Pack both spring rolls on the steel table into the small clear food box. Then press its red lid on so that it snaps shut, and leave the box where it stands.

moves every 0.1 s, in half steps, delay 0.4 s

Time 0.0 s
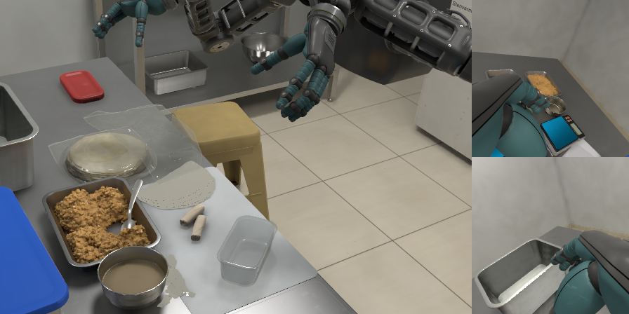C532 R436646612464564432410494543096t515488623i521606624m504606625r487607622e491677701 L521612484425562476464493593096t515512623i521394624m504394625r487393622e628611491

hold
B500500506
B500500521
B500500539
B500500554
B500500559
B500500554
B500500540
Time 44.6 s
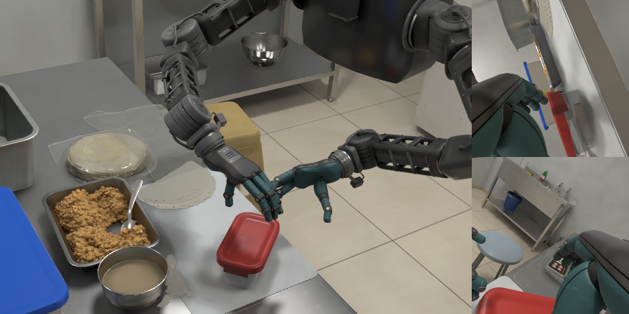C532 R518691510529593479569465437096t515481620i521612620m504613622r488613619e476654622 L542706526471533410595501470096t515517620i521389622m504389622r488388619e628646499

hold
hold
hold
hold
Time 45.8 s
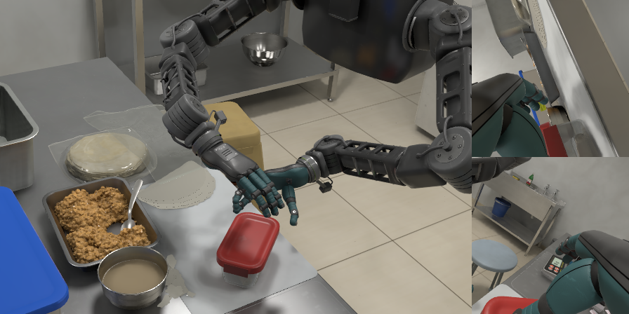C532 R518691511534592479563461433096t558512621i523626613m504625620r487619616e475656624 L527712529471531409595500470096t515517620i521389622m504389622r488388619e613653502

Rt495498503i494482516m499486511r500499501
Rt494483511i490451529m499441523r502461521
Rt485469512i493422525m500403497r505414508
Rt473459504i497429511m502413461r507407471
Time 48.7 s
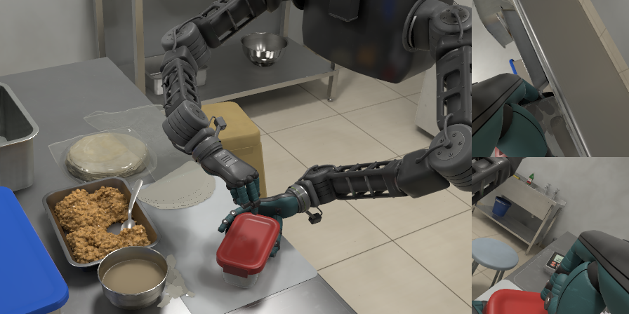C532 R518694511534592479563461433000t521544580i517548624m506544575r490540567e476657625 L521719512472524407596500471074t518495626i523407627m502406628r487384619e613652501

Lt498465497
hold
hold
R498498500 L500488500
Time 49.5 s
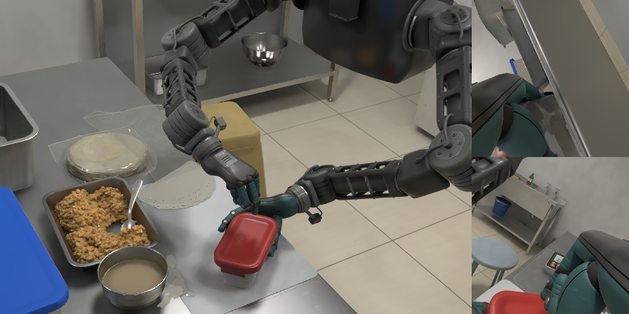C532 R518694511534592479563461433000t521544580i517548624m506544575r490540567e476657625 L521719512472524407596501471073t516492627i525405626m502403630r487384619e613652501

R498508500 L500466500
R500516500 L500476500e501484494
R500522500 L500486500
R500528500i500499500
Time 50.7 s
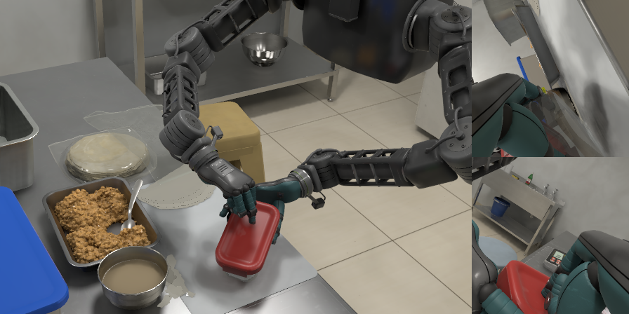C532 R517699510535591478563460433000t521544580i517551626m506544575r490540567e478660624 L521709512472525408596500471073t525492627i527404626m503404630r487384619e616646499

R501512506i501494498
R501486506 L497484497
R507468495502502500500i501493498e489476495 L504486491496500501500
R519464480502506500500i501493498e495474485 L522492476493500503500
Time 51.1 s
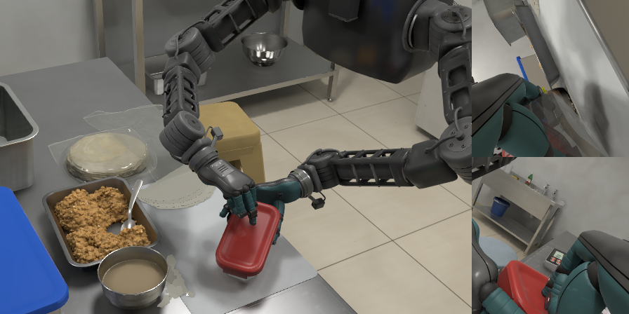C532 R517699510535591478563460433000t521544580i517552626m506544575r490540567e479660624 L521709512472525408596500471073t526492627i527404626m503404631r487384619e616646499

R536476457502512500500i501492497 L544504461491500502500
R551488436500516500500i500497499 L562510450489500502500
R558504423500518500500i500502501 L569514446489500504500e579500503
R557514420500518500500 L567516447489500504500e576502507
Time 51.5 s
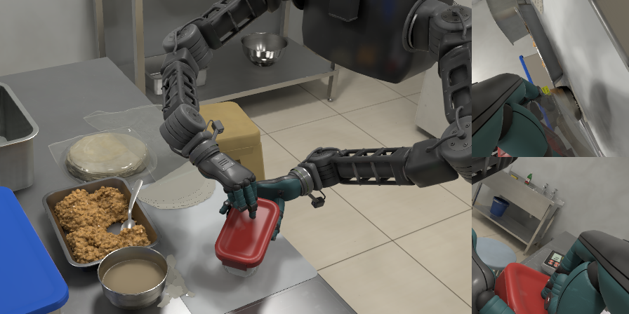C532 R518694509534591478562461432000t521544580i517547624m506544575r490540567e477657623 L522707510471523407596501471073t519492627i526404626m501403630r487384619e618645499

R551518429500518502500i500503501e551486444 L558514453489498504500
R541518444500514502500e543482456 L545512465491498502500
R525510462498510502500e525482469 L528508477493500503500
hold
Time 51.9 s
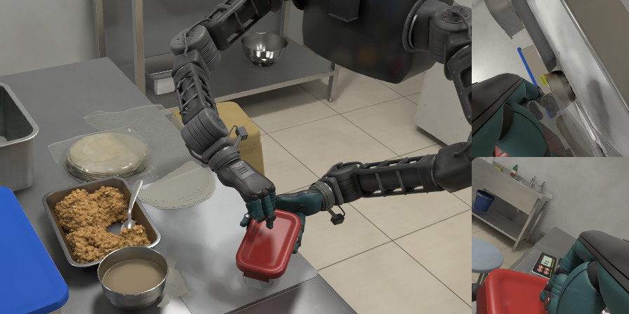C532 R527693496532591475555461426000t521544580i518546624m506544575r490540567e483655615 L534709501471516406596501471073t518492627i526404626m501403630r487384619e628644498

R500502498500502500500
hold
R500500500
R502502498 L500500498
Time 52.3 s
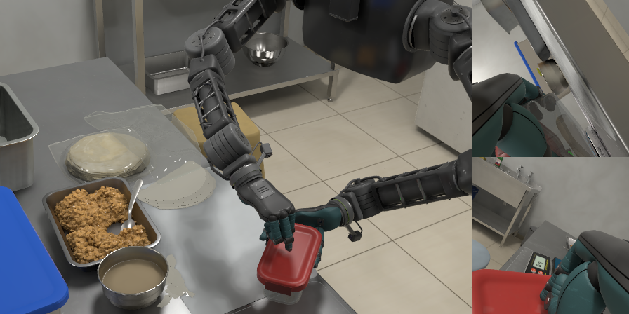C532 R534696486529592472548461422000t521544580i518546624m506544575r490540567e492652605 L542711495471510405596500471073t518492627i526405626m501403630r487384619e637644499

R504508491e512496490 L503504497
R505518485e522494482 L503508497e507508504
R503524484e524500485 L503510495e511512507
R502528492 Le511514507
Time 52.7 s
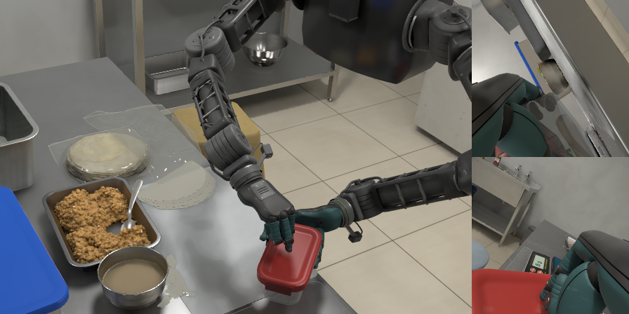C532 R534696486529592472548461421000t521544580i518546624m506544575r490540567e492652605 L542711495471510405596500471073t518492627i526404626m501403630r487384619e638644499

R500528498 L500502500500500500500
R500530500i499502501
R500530500
R500532500
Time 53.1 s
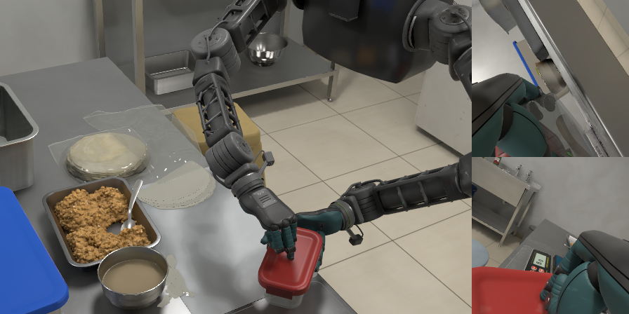C532 R535700484529592472548461421000t521544580i518546624m506544575r490540567e495651603 L542712494471510405596500471073t518492627i526404626m501403630r487384619e639645500

R498536502
R497542503
R497540505
Ri499502501
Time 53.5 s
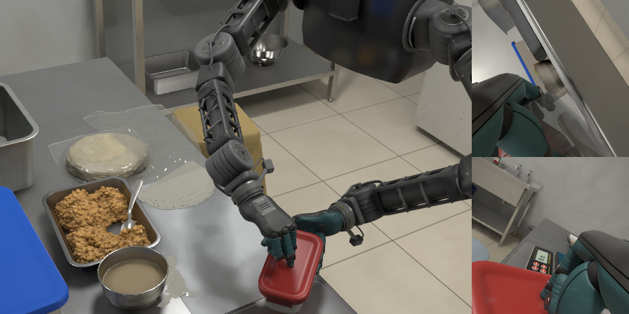C532 R536703483530591472548460422000t521544580i517547624m506544575r490540567e498654602 L543713494471512405596500471073t521492627i526404626m503403630r487384619e640646501

R496540507i499503501
Ri499504501
hold
R497522505
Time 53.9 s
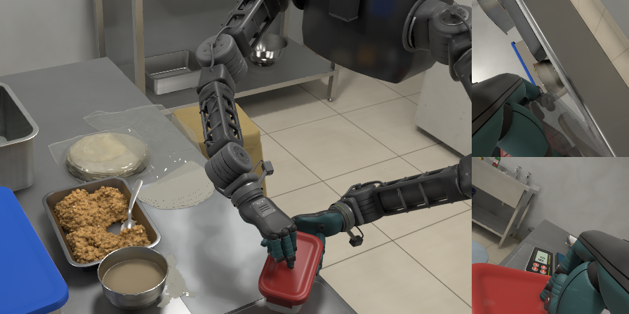C532 R536704483531591471547459422000t521544580i518546624m506544575r490540567e499655602 L542713494471511405596500471073t523492627i527404626m503404630r487384619e639646501

R497490505i499505502 L500492500
R496462507502502502500e468472507 L492492508
R493444513502506502500i499504501 L477494521
R485434523500510500500i499502501 L458502540498500500500
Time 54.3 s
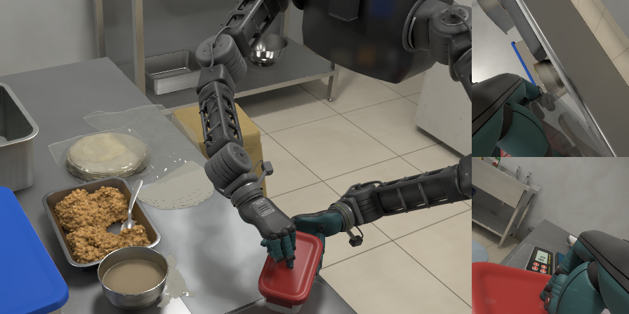C532 R535704483530591471548460422000t521544580i517546624m506544575r490540567e499655602 L542713494471511405596500471073t523492627i527404626m504403631r487384619e639646501

R477426538500512500500i500499500 L443506553496500501500
R469430559500514500500 L435508561496500501500e423538507
R458444577502516500500 L436510559496500501500e422538511
R451462590502518498500e418410576 L444512551e431534513
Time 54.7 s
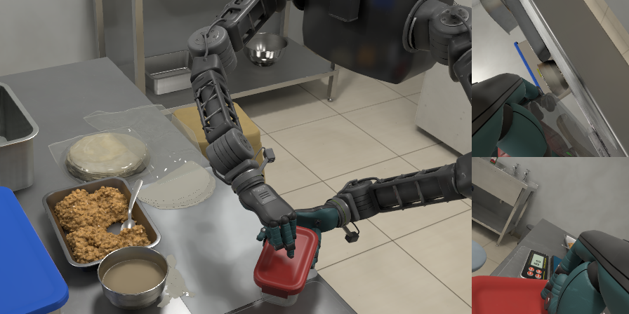C532 R534696485528592472546461420000t521544580i517549625m506544575r490540567e493650603 L539711496471510405596501471073t518492627i525404626m502403630r487384619e638647500

R450476595502516498500e428416582 L458512540498500500500
R452482598500516498500e440436587 L474506527e476516507
R452486598500516498500 L490504510e486508507
R454484598500516498500 Le493498503
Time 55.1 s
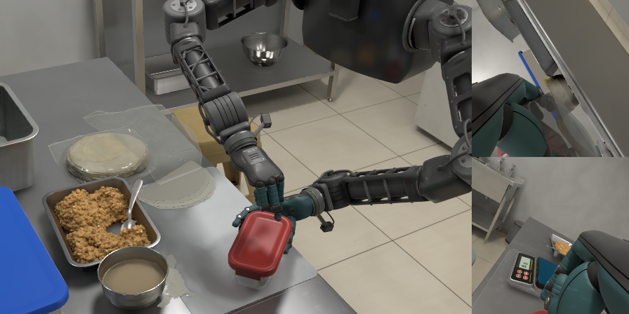C532 R527683497525592468537461416000t521544580i517547624m506544575r490540567e476636613 L526713508471507405596500471073t518492627i525404626m502403630r487384619e624654502

R452488596502514498500
R456488587502514500500 L500500500
R461488573502512500500
R475492550500508500500
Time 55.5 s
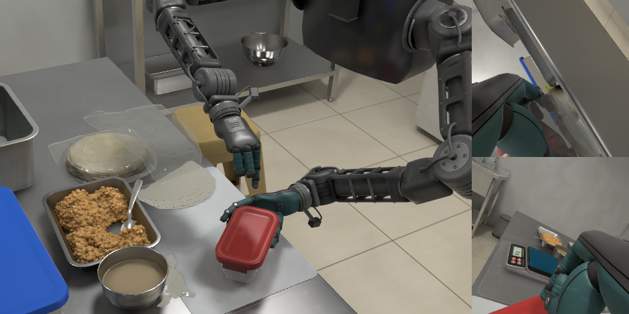C532 R515679519521591465526460412000t521544580i517547624m506544575r490540567e461624637 L521714512471506405596500471073t518492627i525404626m502403630r487384619e616658504

R487494524
hold
hold
hold
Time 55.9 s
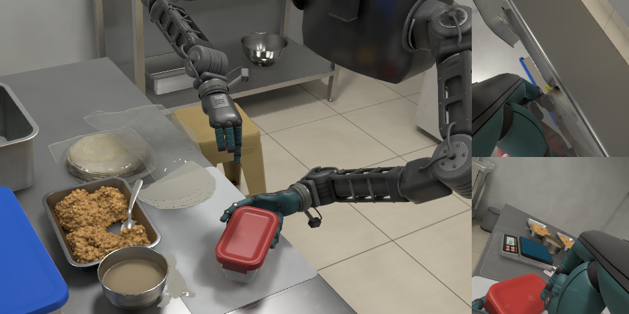C532 R508677533518592464519461410000t521544580i517547624m506544575r490540567e457627652 L521714512471507405596500471073t518492627i525404626m502403630r487384619e616658504

L500508500496500501500
L500516500493500503500
L500518500493500503500
L500514500
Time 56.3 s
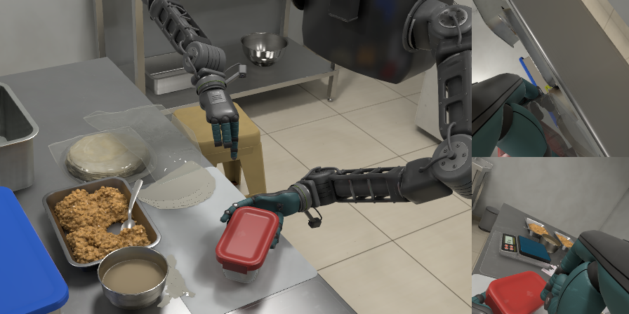C532 R507676535518591464518461410000t521544580i517547624m506544575r490540567e456627655 L521714512471506405596500471073t518492627i525404626m502403630r487384619e616658504

L500508500
L500504500
hold
hold
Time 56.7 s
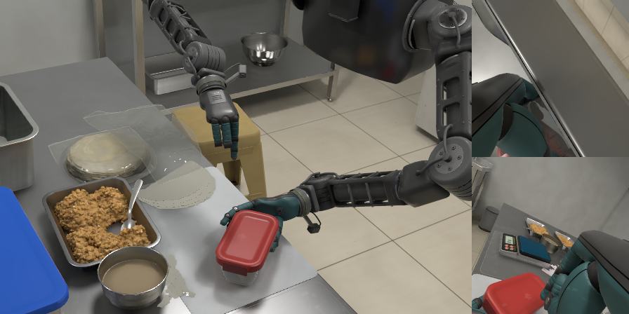C532 R507676535518591464518461410000t521544580i517547624m506544575r490540567e456627655 L521717512471502404596500471073t518492627i525404626m502403630r487384619e615660505

hold
L500500500t499483500i500510501m499507500
Lt501500500i500501500m500501500
Lt500502500i500498500m500498499r500498499
Lt500503500i500497501m500496499r500495497
Lt498510497i500490497m500491495r500496496
Lt497526490i499474485m501471481r500482485
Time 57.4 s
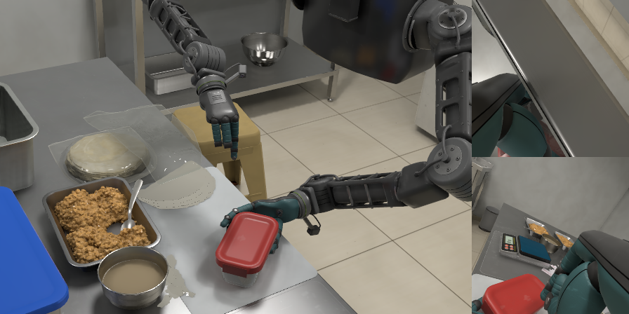C532 R507676535518591464518461410000t521544580i517547624m506544575r490540567e456627655 L521717512471503404596500471075t519493627i525404626m502402630r487384619e615661505

Lt500538479i498468476m502470478r501485487
Lt498529484i496479485r501491491
Lt498515488m501493494
Li498501501r500502500
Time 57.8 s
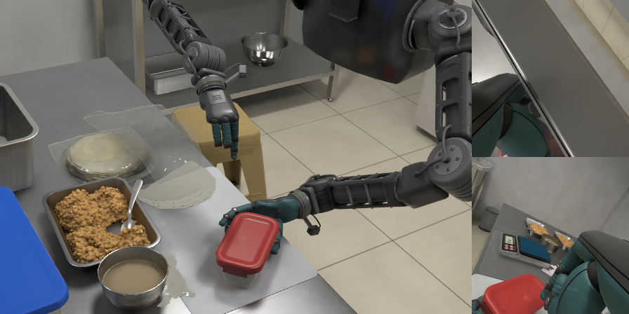C532 R507676535518591464518461410000t521544580i517547624m506544575r490540567e456627655 L521717512471502404596500471096t517506624i525390622m502390624r487377613e615661505

L505498515502500498500t499502498
L512496538505500497500r500501500
L518494557507500497500
L520492566509500498500e496512507
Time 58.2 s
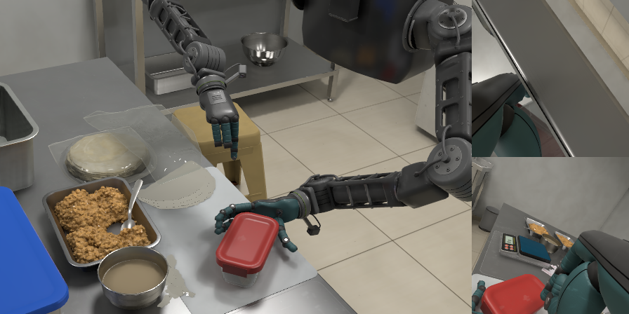C532 R507676535518591464518461410000t521544580i517547624m506544575r490540567e456627655 L521717512471502404596500471096t516535608i522369607m504369608r488368604e615661505

L521482564515500497500e497504503
L518474557520500494500t500500499
L515464542525500491500
L511458531527500490500
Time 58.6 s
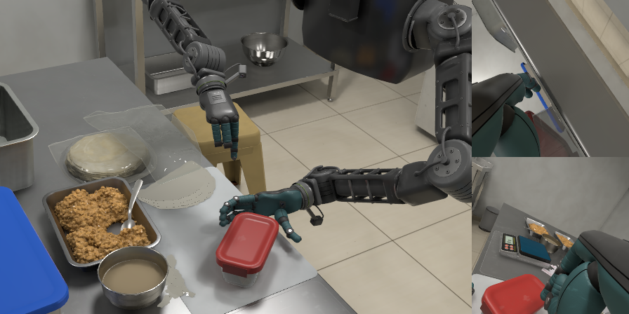C532 R507676535518591464518461410000t521544580i517547624m506544575r490540567e456627655 L524716522471507405596500471096t515536607i522371607m504370608r488369604e615663506

L507458522526500492500
L504466517522500495500
L502478511513500497500
hold
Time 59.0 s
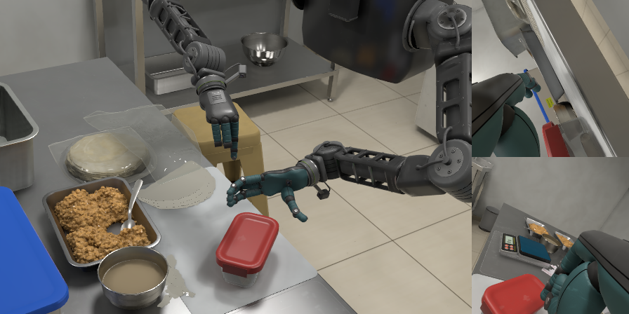C532 R507676535518591464518461410000t521544580i517547624m506544575r490540567e456627655 L527712531472522407596500471096t515536606i522371607m504370608r488369604e616662506

hold
hold
hold
hold
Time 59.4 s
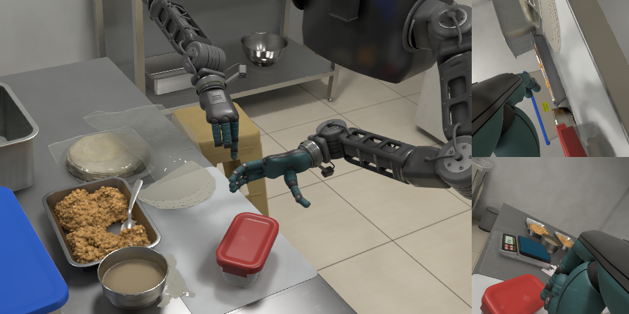C532 R507676535518591464518461410000t521544580i517547624m506544575r490540567e456627655 L528706534473535410596500471096t515536606i522371607m504370608r488369604e619659504

hold
hold
hold
hold
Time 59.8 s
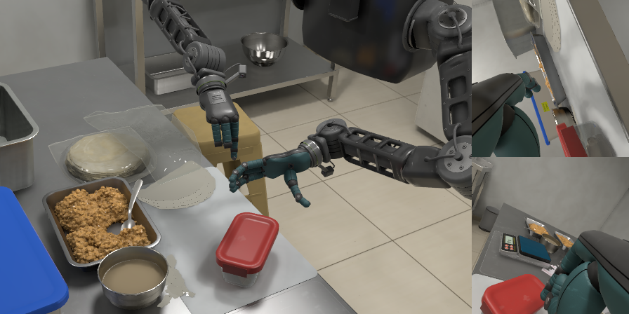C532 R507676535518591464518461410000t521544580i517547624m506544575r490540567e456627655 L528706534473534410596500471096t515536606i522371607m504370608r488369604e619659504

hold
hold
hold
hold
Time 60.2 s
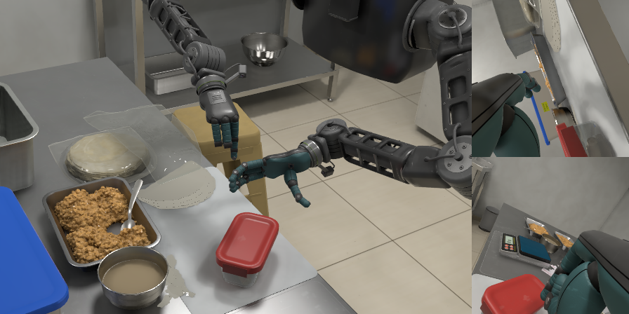C532 R507676535518591464518461410000t521544580i517547624m506544575r490540567e456627655 L528706534473534410596500471096t515536606i522371607m504370608r488369604e619659504

done
